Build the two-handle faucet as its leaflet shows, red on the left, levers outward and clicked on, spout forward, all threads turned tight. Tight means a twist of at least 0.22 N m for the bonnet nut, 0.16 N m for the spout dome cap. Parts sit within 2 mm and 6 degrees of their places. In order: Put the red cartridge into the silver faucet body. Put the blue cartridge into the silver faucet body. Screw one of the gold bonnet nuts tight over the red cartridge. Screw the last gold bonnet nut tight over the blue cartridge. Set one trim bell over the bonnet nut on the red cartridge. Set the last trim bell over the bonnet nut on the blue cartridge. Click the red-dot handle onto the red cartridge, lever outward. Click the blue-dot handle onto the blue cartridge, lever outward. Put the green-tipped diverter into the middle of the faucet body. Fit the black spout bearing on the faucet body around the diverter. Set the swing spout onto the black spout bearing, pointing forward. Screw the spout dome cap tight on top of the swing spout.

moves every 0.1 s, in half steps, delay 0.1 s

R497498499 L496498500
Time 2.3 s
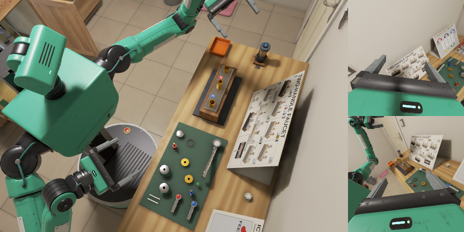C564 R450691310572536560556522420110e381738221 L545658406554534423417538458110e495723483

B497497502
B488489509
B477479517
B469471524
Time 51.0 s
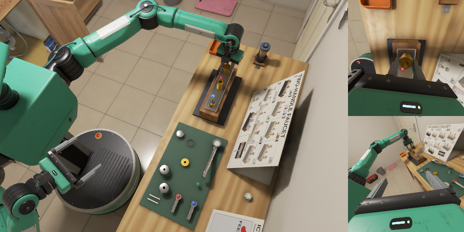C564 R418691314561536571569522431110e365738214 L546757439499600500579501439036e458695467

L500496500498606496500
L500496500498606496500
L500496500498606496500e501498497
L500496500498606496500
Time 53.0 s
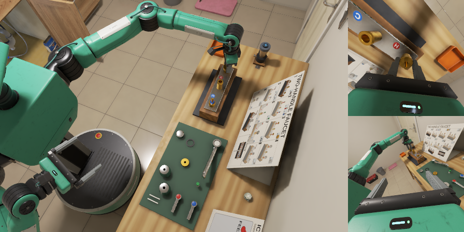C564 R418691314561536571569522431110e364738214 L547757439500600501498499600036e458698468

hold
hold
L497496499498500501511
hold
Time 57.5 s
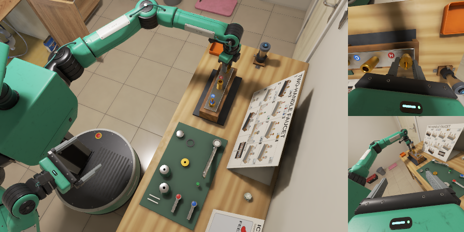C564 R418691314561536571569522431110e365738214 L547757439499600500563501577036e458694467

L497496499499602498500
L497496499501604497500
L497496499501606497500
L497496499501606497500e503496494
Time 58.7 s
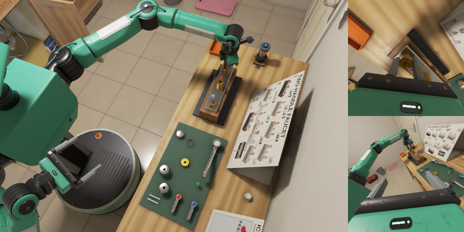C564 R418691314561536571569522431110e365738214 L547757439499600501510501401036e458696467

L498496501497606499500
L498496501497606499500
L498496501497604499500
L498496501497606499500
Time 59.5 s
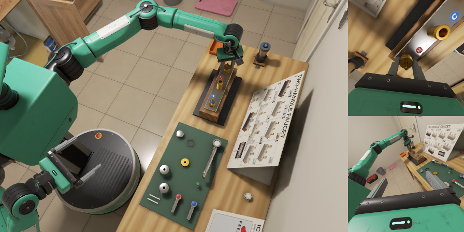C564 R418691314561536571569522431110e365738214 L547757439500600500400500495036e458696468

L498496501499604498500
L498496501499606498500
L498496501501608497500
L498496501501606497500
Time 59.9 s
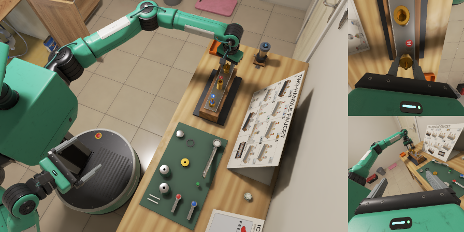C564 R418691314561536571569522431110e365738214 L547758439499600500428500569036e458698468

L498496501499606498500e503496494
L498496501499598498500
L498496501499562498500
L498496501499522498500
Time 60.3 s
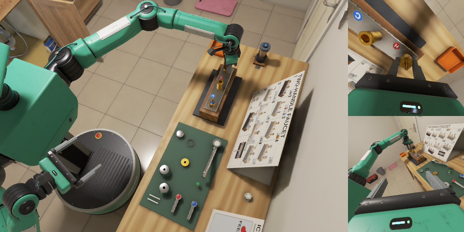C564 R418691314561536571569522431110e365738214 L547758439499600500498500600036e458697468

hold
hold
L498496501499500498511
hold
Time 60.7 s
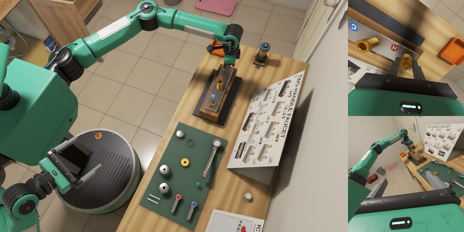C564 R418691314561536571569522431110e365738214 L547758439500600500508500600036e458698468

hold
L498498496500498500500
L498498496500476500500
L497496499500438500500
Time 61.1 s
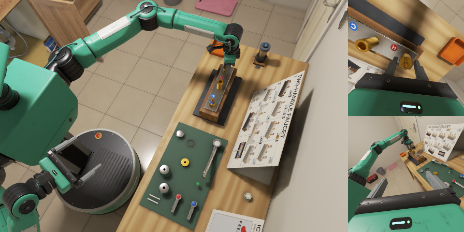C564 R418691314561536571569522431110e365738214 L547758439500600500505500600047e458698468

L496496500498410501500
L497496499498402501500
L497498499500402500500
L496498497501404502500e505496493
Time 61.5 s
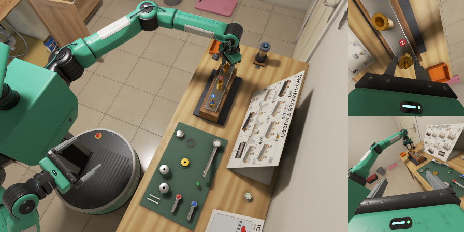C564 R418691314561536571569522431110e365738214 L547757439500600499442501582047e458698468

L497496499500404500500
L497496499500402500500
L497498499500402500500
L499498498500404500500
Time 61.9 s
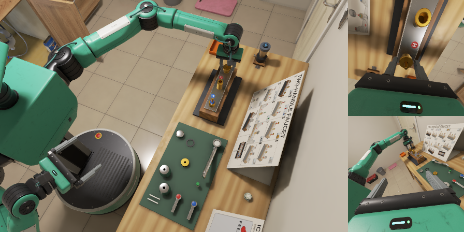C564 R418691314561536571569522431110e364738214 L547757439500600500402500520047e458697468

L497496499500402500500e503494494
L497496499500402500500
L496496497500402500500
L496496497500402500500
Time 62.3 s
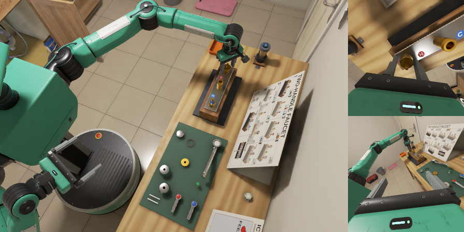C564 R418691314561536571569522431110e365738214 L547758439500600500414500448047e458696468

L497496499500402500500
L497496499500402500500e505496493
L497498499500402500500
L497496499500402500500
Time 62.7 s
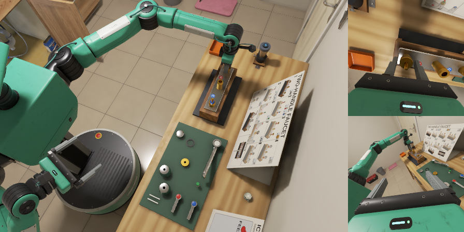C564 R418691314561536571569522431110e365738214 L547757439500600500473500404047e458696468

L496498500500424500500
L497498499500466500500
L497498499500492500500
hold
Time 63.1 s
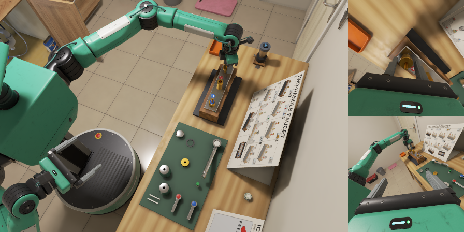C564 R418691314561536571569522431110e365738214 L547758439500600500516500401047e458696468

L497496499500500500460
L497496499500500500460
L496496497500500500460
L496496500500500500490
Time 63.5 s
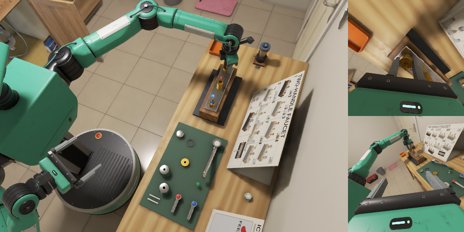C564 R418691314561536571569522431110e365738214 L547758439500600500517500401035e458696468

L496496500500526500490
L496496500500568500490
L496496500500596500500e503498494
L496496500500606500500
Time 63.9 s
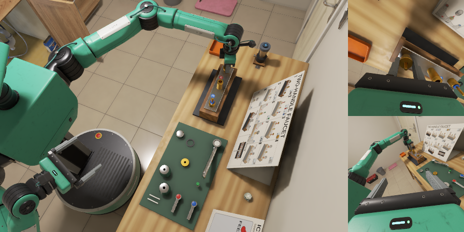C564 R418691314561536571569522431110e365738214 L547758439500600500483500401035e458696468

L496496500499608498500
L496496500499608498500
L496496502501608497500
L498496501501608497500
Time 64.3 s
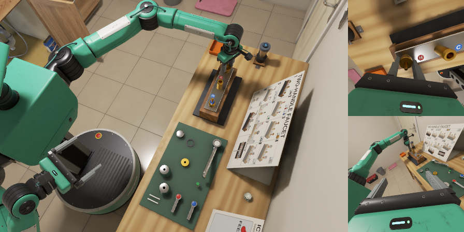C564 R418691314561536571569522431110e365738214 L547758439500600500416500445035e458697468

L498496501501608497500e503496494
L498496501501608497500
L498496501501608497500
L499496503501608497500
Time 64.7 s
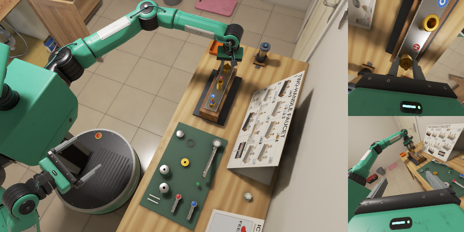C564 R418691314561536571569522431110e365738214 L547758439499600500403499524035e458697468

L499496503499592498500
L499496503498562496500
L499496503498542496500
L499496503499536498500
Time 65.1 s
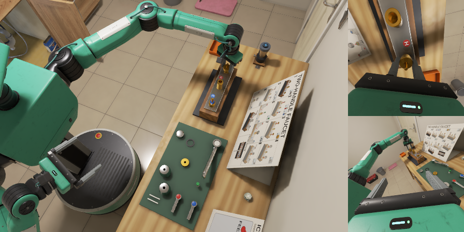C564 R418691314561536571569522431110e365738214 L546758439499600500433499575035e458698468

L500496500499536498500
L500496500499538498500
L500496500498530496500
L501496502499516498500
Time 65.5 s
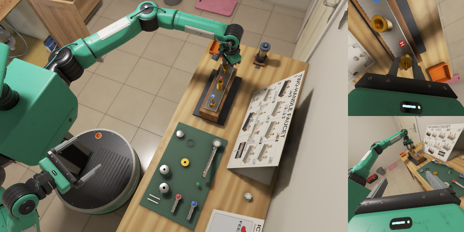C564 R418691314561536571569522431110e365738214 L546758439499600500454500589035e458698468

L498496501499508498500
hold
hold
L500496500499504498521
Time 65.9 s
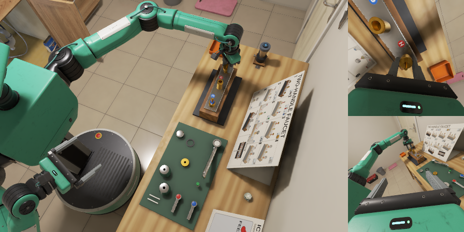C564 R418691314561536571569522431110e365738214 L546758439499600500457500590035e458698468

hold
hold
hold
L497488499
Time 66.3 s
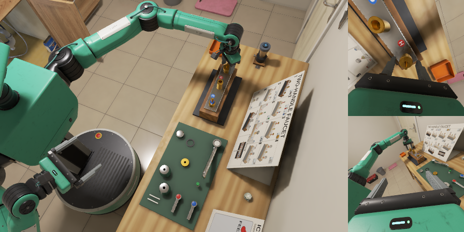C564 R418691314561536571569522431110e365738214 L547758439500600499458501591056e458698468

L496472500
L496450500e503476494
L496430497
L493416488502496499500
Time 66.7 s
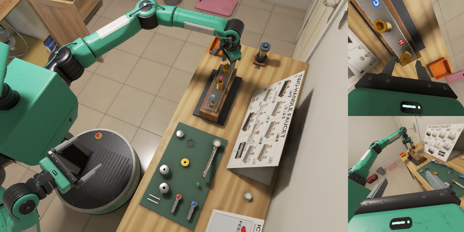C564 R418691314561536571569522431110e365738214 L547750439500600499459501591056e458696468

L485410472502488499500
L473426451500480500500
L464458429500472500500
L458488418501466502500
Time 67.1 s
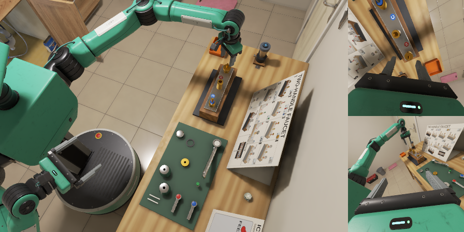C564 R418691314561536571569522431110e365738214 L543734431501600499448501586056e457689468

L458506414501464502500
L458516414500464500500
L455518413498464501500e508498486
L455516413498466501500e512494480
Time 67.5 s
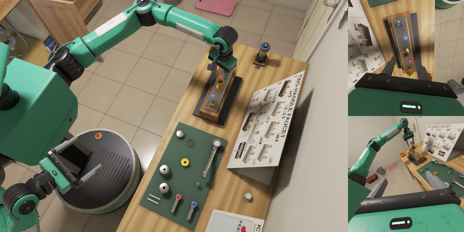C564 R418691314561536571569522431110e365738214 L534736412500600500427500569056e458689466

L457516412500464500500
L458518414500464500500
L458518414498464501500
L455518413498464501500
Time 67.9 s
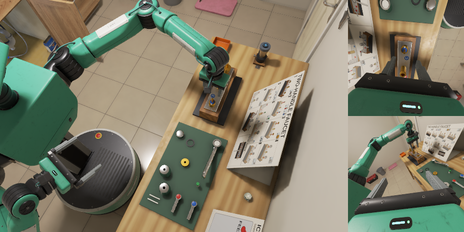C564 R418691314561536571569522431110e365738214 L524740393500600500411500546056e461688462

L456518415500466500500
L458518414500466500500e521494455
L458516414497464499500
L456516415497464499500
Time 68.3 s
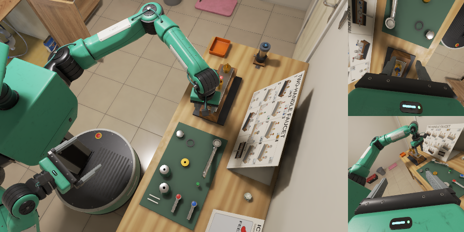C564 R418691314561536571569522431110e365738214 L515745374500600501402500521056e465688453

L456518415500464500500
L457518412500464500500
L458518414498466501500e519496435
L457518416498466501500
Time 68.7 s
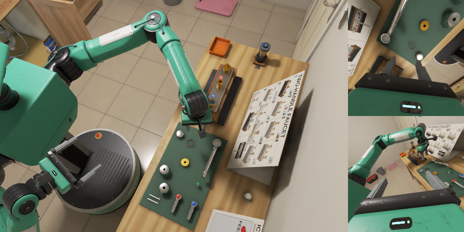C564 R418691314561536571569522431110e365738214 L506749354500600500400500493056e469688441

L456516415500464500500
L458528418500466500500
L463544424498468501500
L471560443498476501500
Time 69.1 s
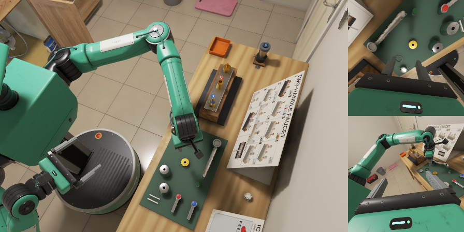C564 R418691314561536571569522431110e365738214 L497755336500600500406500467056e473688426

L484568470500486500500
L493562490
L496546497
L498526501
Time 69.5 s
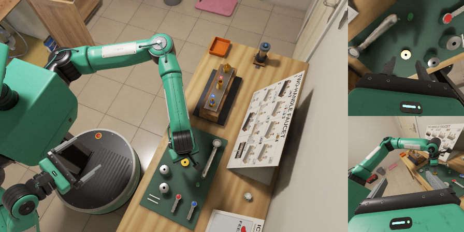C564 R418691314561536571569522431110e365738214 L494769330500600501409500458056e474694418

L498508501
hold
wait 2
L499498503
L500500504
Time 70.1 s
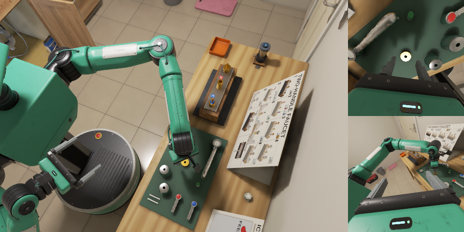C564 R418691314561536571569522431110e365738214 L494772329500600500409500459056e474696418

hold
hold
hold
L498510501
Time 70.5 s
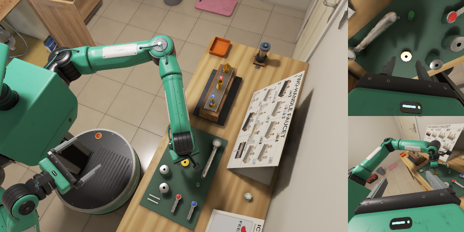C564 R418691314561536571569522431110e365738214 L494772330500600500409500459056e474696418

L498524501500498500500
L499534503
L501536502499498498500
L498532501e501514490
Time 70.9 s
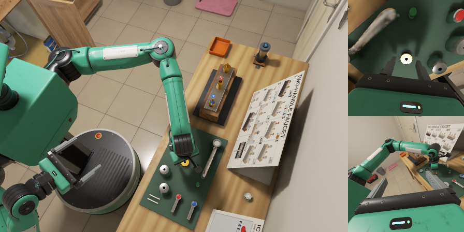C564 R418691314561536571569522431110e365738214 L494778330500600501409500458056e475699418

L498524501e501510493
L498512501e501506493
hold
hold
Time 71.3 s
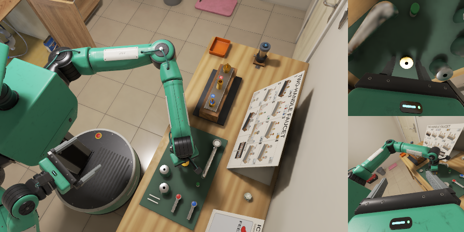C564 R418691314561536571569522431110e365738214 L494783330500600500410501457056e475701417

L498498501500500500460
L498498501500500500460
L498498501500500500460
hold
L498498501500500500460
L498498501500500500490
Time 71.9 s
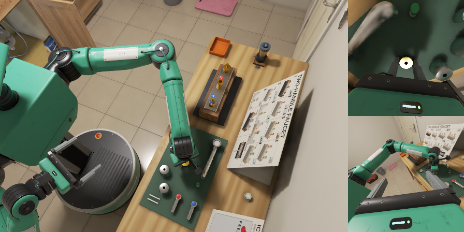C564 R418691314561536571569522431110e365738214 L494782330500600500410500457036e475701417

L498498501498500501490
L498498501498500501490
L499498503500500500500
hold
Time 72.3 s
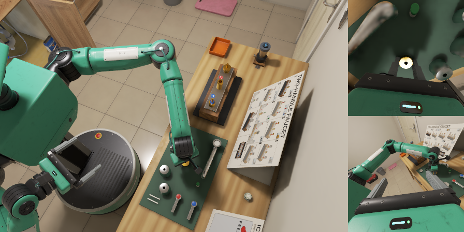C564 R418691314561536571569522431110e365738214 L494782330500600500410500457036e475701417

hold
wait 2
L498480501
L500458504
L508436519500494500500
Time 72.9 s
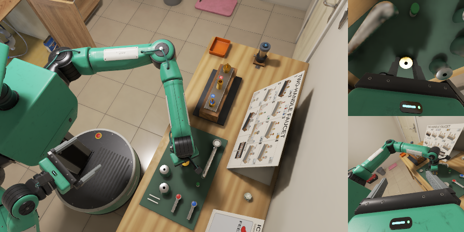C564 R418691314561536571569522431110e365738214 L494781330500600500410500457036e475700417

L516426537500488500500
L524432562500480500500
L533442582500474500500
L540450590500472500500
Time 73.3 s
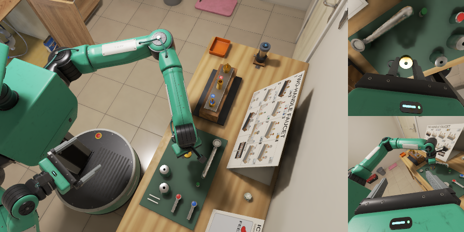C564 R418691313561536571569522431110e365738214 L498767338500600500414500449036e473694426

L541452592500470500500e482478564
L540452590503470501500
L540452590503470501500
L541452592500470500500
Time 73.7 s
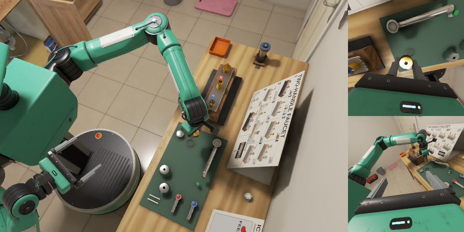C564 R418691314561536571569522431110e365738214 L507756357500600500427500431036e469689442

L539452593500470500500
L539450593502470499500
L539452588502470499500e478484539
L538464582500472500500
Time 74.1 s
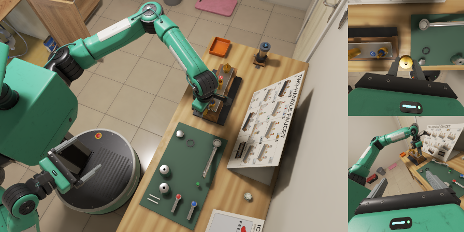C564 R418691314561536571569522431110e365738214 L516746378500600500445500416036e464687455

L532478571500476500500
L519502547502486499500
L508518523502492499500
L501514506
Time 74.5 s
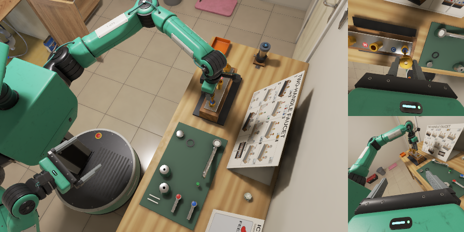C564 R418691314561536571569522431110e365738214 L524742393500600500461500408036e461686461

hold
L497498499
hold
L497498499
hold
L496498497
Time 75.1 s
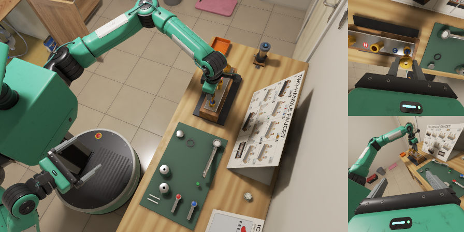C564 R418691314561536571569522431110e365738214 L524744394500600500462500408036e461687462

hold
L496496497
hold
hold
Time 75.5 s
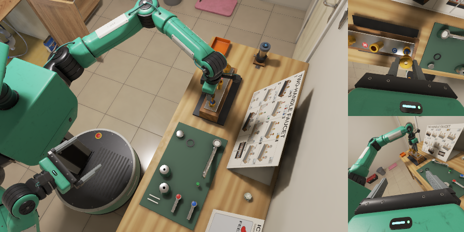C564 R418691314561536571569522431110e365738214 L524744393500600500462500408036e461687462

hold
L499498498
L504500498
L507502496
L506502494
L504502495
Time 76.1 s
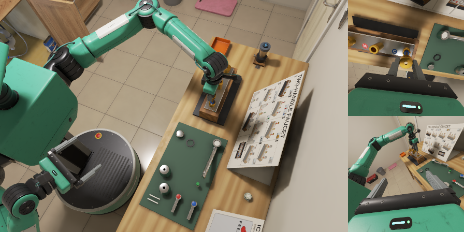C564 R418691314561536571569522431110e365738214 L525745393500600500462500408036e461687461

L504504498
L502506499
L499508498
L497508499
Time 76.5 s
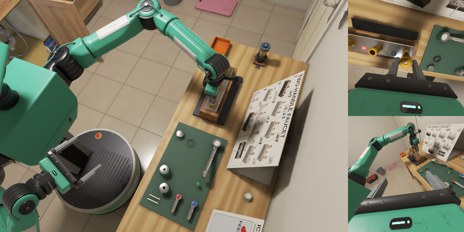C564 R418691314561536571569522431110e365738214 L526746392500600500462500408036e462688459

L497508499
L497508499
L497508499
L497508499
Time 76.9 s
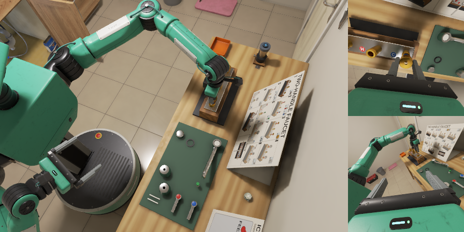C564 R418691314561536571569522431110e365738214 L526749392500600500462500408036e462689459

L498508501
L496508502
L496508500
L497508499
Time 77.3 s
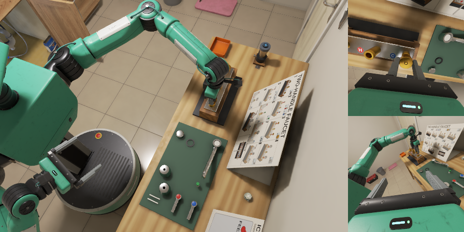C564 R418691314561536571569522431110e365738214 L526751392500600500462500408036e462690459

L499508498
L497508499
L498508501
L498508501
